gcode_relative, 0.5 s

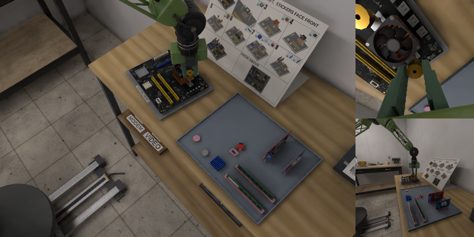R 1026 57 83, 1 0 -100, 98 -20 1, 25. Base. Camera 840 -574 850, 10 53 -84, 95 -30 -8

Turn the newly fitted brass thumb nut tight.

G91 G1 X0.7 Y0.5 Z0.1 A-0.3 B0.2 C-0.2 S39.9
